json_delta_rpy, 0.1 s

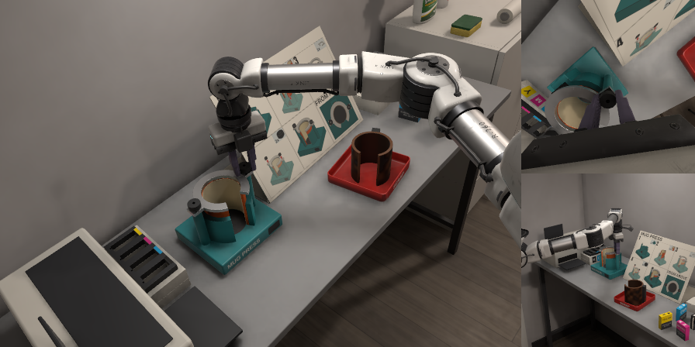R 794 269 161, 0 0 -100, 1 -100 0, 27. Base. Camera 44 439 816, 72 -20 -66, -36 -93 -12

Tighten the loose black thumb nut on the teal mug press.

{"arm": {"position": {"x": 0.0, "y": -0.1, "z": 0.0}, "rotation": {"roll": 0.3, "pitch": 0.0, "yaw": -12.4}, "grip": 0.00}}
